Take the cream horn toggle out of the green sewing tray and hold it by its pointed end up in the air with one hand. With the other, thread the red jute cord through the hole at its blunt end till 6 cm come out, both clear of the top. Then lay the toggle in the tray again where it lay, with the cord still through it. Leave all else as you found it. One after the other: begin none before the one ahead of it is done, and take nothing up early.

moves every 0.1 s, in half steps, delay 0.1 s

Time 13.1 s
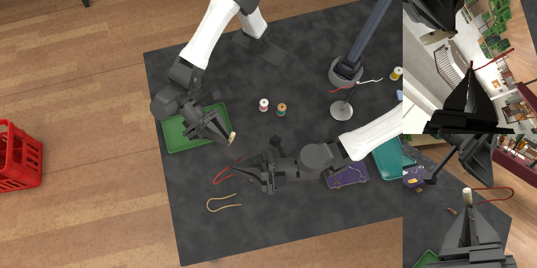C568 R498729333558535427443453433010 L497723316401496489505573432003

R513490489 L506440490522494533500
R508492498 L495458504516496525500
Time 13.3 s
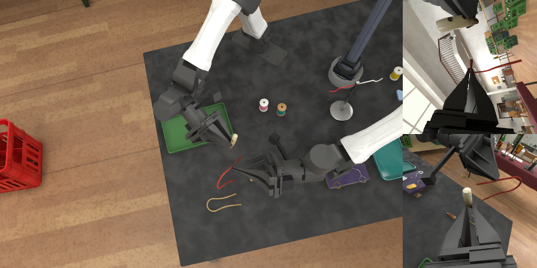C568 R499728332559531426441454434010 L498716314402484485496579439003

R504494500 L484482512508496514500
L475500520504498505500
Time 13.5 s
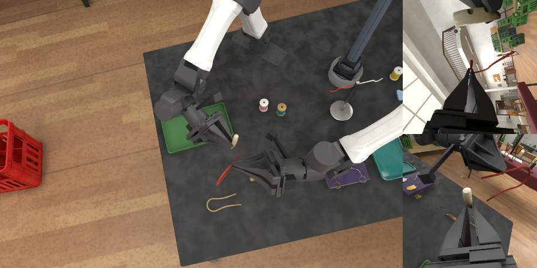C568 R500728331559531426441454434010 L497712315404477483491581442003

L477506521
L484502516
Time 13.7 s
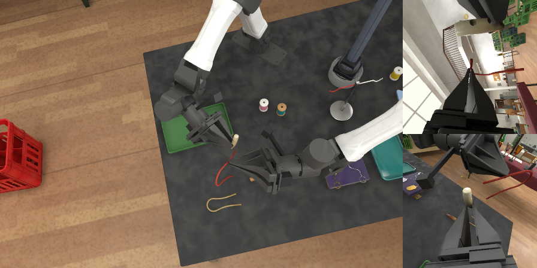C568 R500728331559531426441454434010 L495713317404477482491582443003

hold
hold
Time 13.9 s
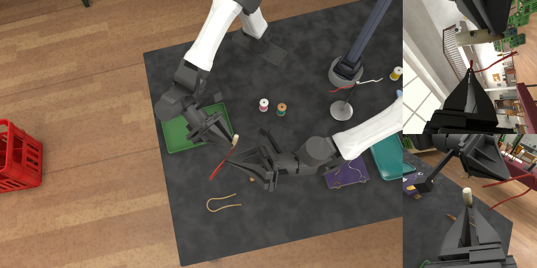C568 R500728331559531426441454434010 L494713318404477482491582443003

L497500501
hold
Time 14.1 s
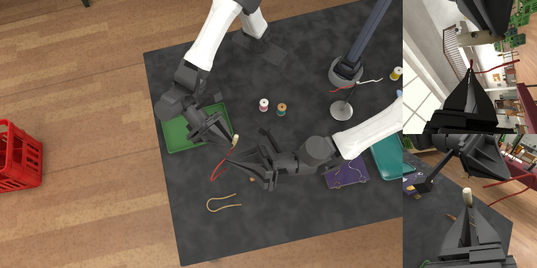C568 R500728331559531426441454434010 L494713318404477482490582443003

hold
hold
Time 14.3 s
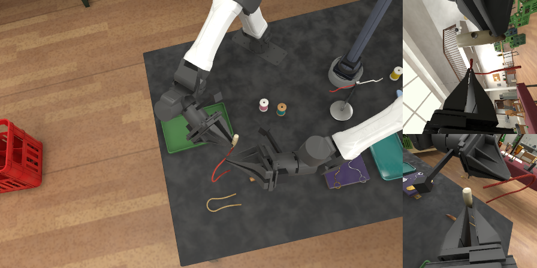C568 R500728331559531426441454434010 L494713319404477482490582443003

hold
hold
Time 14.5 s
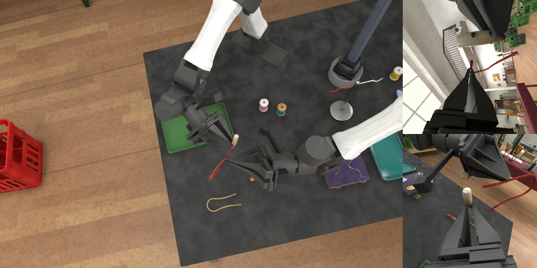C568 R500728331559531426441454434010 L494713319404477482490582443003

hold
hold
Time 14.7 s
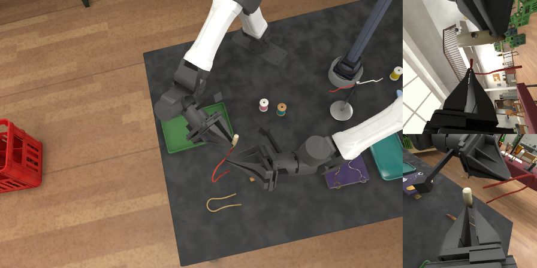C568 R500728331559531426441454434010 L494713319404477482490582443003

hold
hold
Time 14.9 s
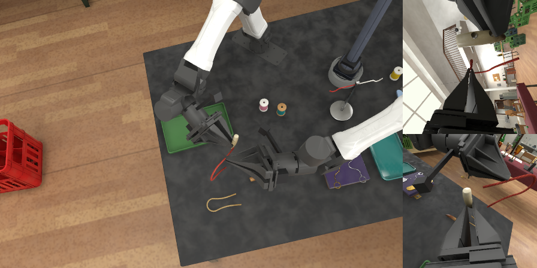C568 R500728331559531426441454434010 L494713319404477482490582443003

hold
hold
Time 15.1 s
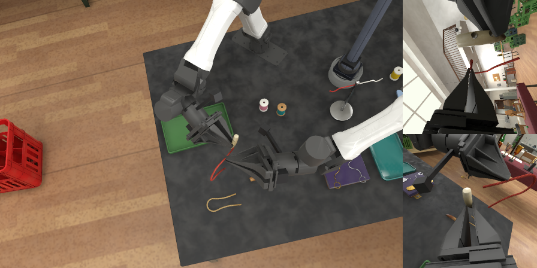C568 R500728331559531426441454434010 L494713319404477482490582443003

hold
L495510509
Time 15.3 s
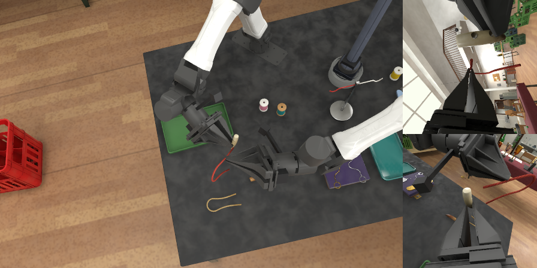C568 R500728331559531426441454434010 L494713319404477482490582443003

L494516515501500498500
L497514517
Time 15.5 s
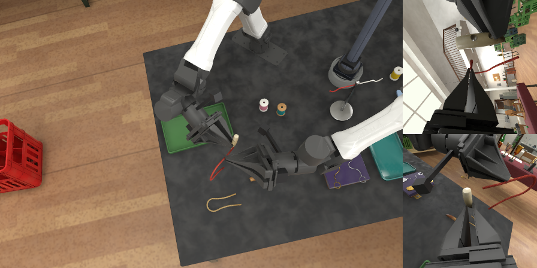C568 R500728331559531426441454434010 L493713319404477482490582443003

L501508514500500500500
L500512512
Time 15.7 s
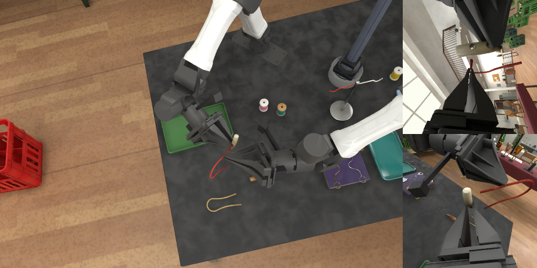C568 R500728331559531426441454434010 L493714321404477483490582444003

L498514508
hold
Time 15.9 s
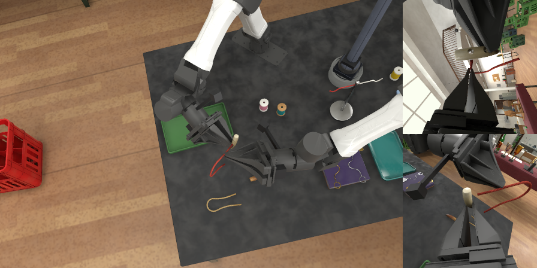C568 R500728331559531426441454434010 L493715322404477483491582444003

hold
L499504502
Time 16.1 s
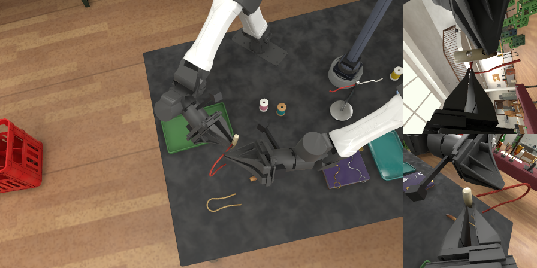C568 R500728331559531426441454434010 L493716322404477483490582444003

hold
hold
hold
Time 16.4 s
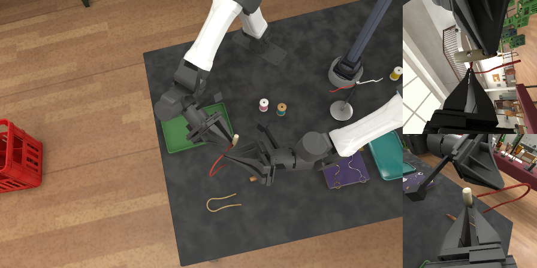C568 R500728331559531426441454434010 L493715322404477483490582444003

hold
L505502507
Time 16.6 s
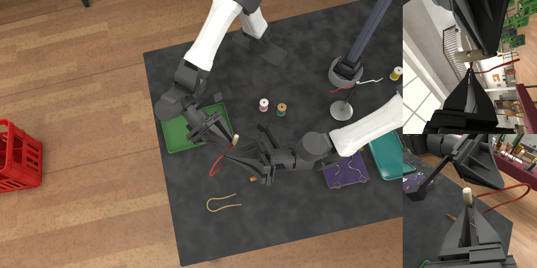C568 R500728331559531426441454434010 L493715322404477483490582444003

L509500512
L507500511
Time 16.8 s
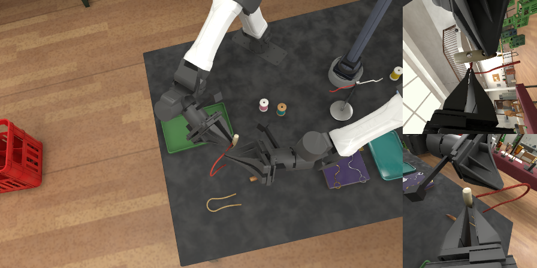C568 R500728331559531426441454434010 L493716323404477482491582444003

hold
hold
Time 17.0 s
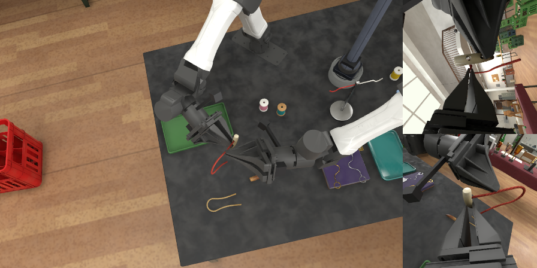C568 R500728331559531426441454434010 L494716324404478483491582444003

hold
hold
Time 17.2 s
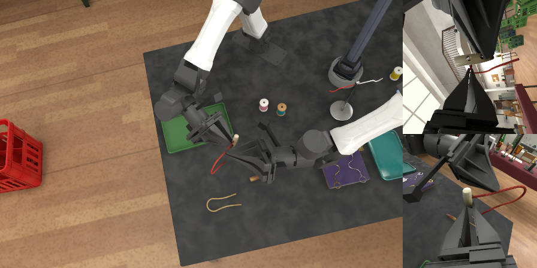C568 R500728331559531426441454434010 L494717324404478483491582444003

hold
hold
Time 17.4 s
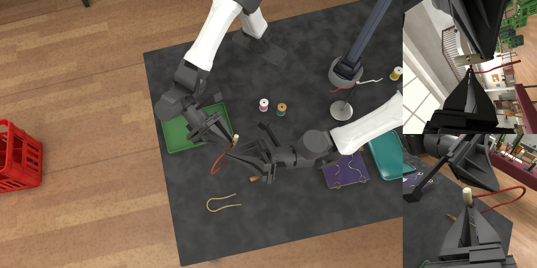C568 R500728331559531426441454434010 L494717324404478483491582444003

hold
hold
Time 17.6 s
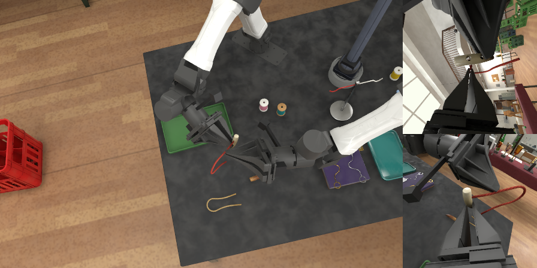C568 R500728331559531426441454434010 L494717324404478483491582444003

hold
hold
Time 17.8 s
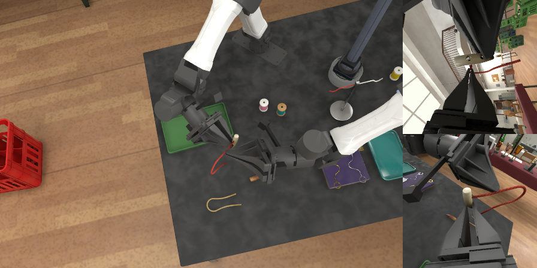C568 R500728331559531426441454434010 L494717324404478483491582444003

hold
hold
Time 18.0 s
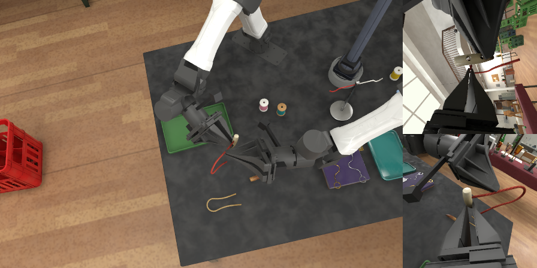C568 R500728331559531426441454434010 L494717324404478483491582444003

hold
hold
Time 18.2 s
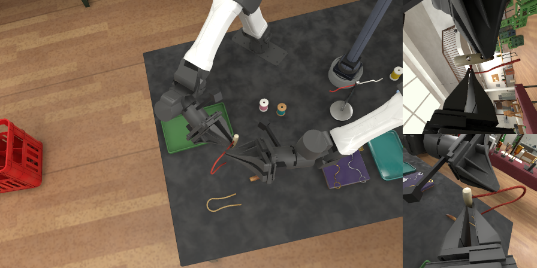C568 R500728331559531426441454434010 L494717324404478483491582444003

hold
hold
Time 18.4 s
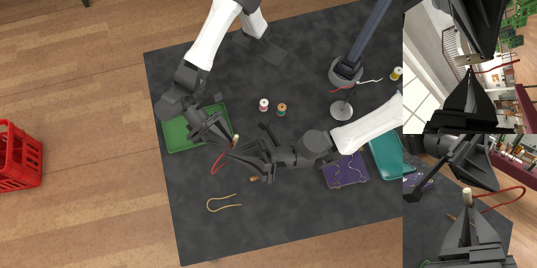C568 R500728331559531426441454434010 L494717324404478483491582444003

hold
hold
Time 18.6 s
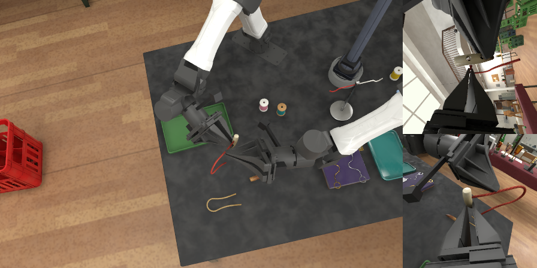C568 R500728331559531426441454434010 L494717324404478483491582444003

hold
hold
L505490503
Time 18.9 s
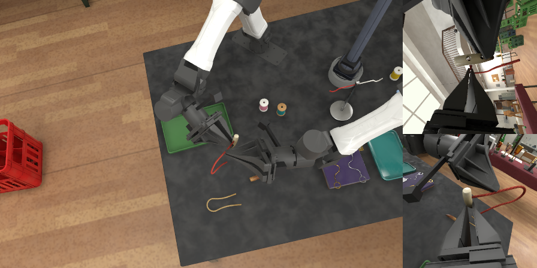C568 R500728331559531426441454434010 L494717324404478483491582444003

L507490504
L508494507
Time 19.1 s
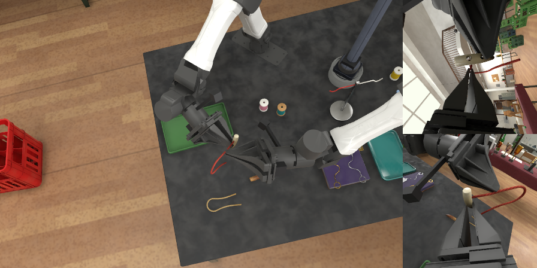C568 R500728331559531426441454434010 L494716324404478483491582444003

L506498510
L507502516
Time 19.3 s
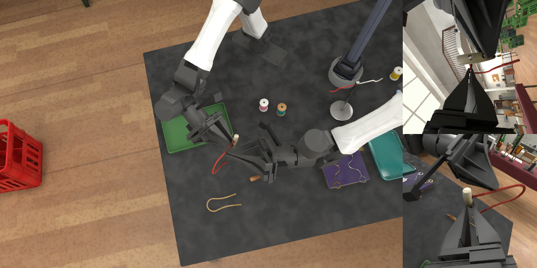C568 R500728331559531426441454434010 L495716324404477482491582444003

L511502518
L512502519
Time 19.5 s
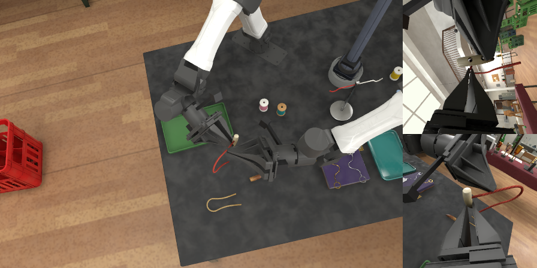C568 R500728331559531426441454434010 L495717326404477482491582444003

L512502519
L511502518
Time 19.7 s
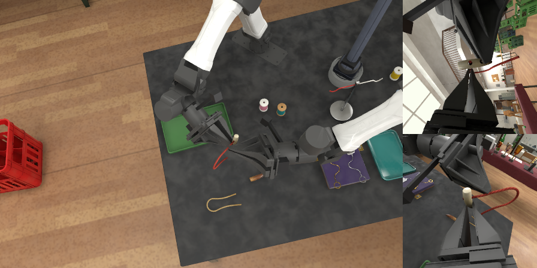C568 R500728331559531426441454434010 L496718327404478483491582444003

L509500512
hold
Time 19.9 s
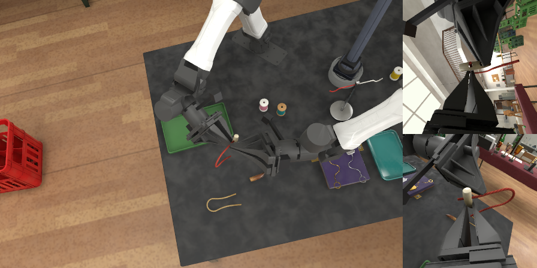C568 R500728331559531426441454434010 L497718329404477483491582444003

hold
L502494504
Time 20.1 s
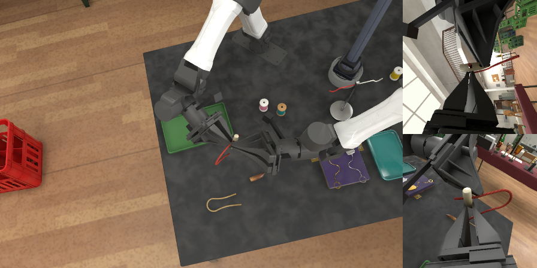C568 R500728331559531426441454434010 L497719330404477483491582444003

hold
L503494502
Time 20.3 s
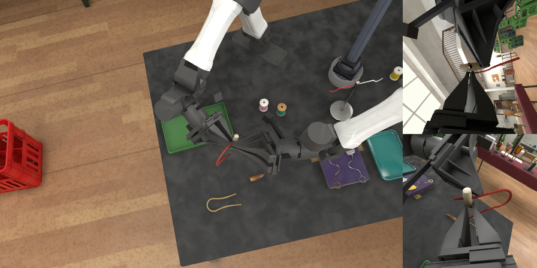C568 R500728331559531426441454434010 L497719330404478482491582444003

L503494499499500502518
hold
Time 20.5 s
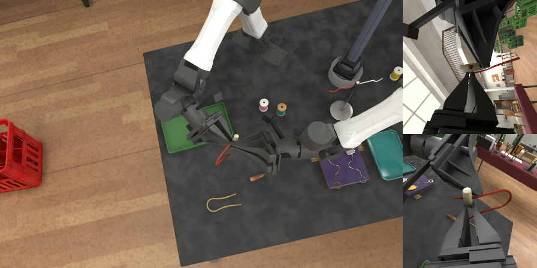C568 R500728331559531426441454434010 L497719330404478482491582444003

hold
L502492504
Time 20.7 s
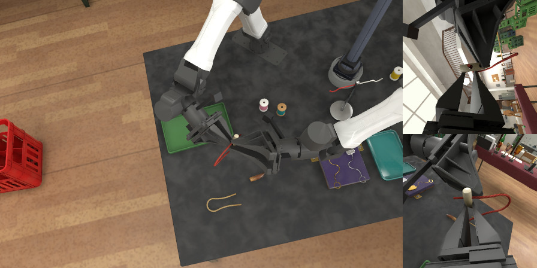C568 R500728331559531426441454434010 L497719330404478482491582444021

hold
hold
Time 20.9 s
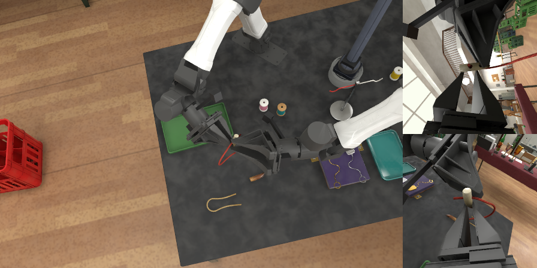C568 R500728331559531426441454434010 L497719330404478482491582444021

L510492494
L519492488
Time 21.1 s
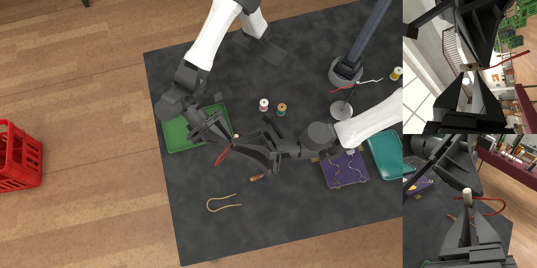C568 R500728331559531426441454434010 L497719330404478482491582444021

L522492490
L523496492
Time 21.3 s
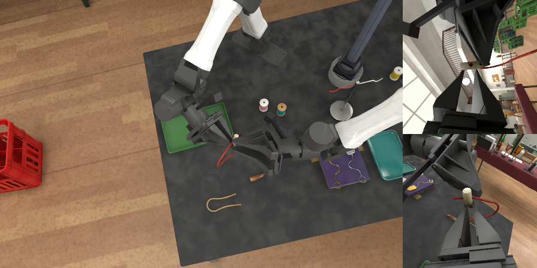C568 R500728331559531426441454434010 L499719329404477483491582444021

L527502506
L529510521
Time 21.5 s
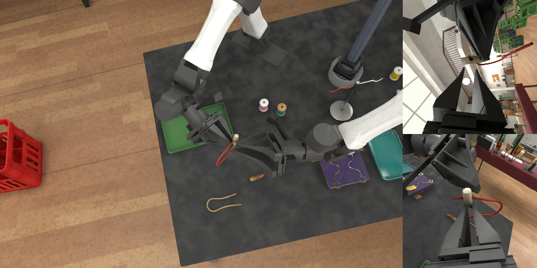C568 R500728331559531426441454434010 L501718328404477483491582444021

L529514526
L521514532
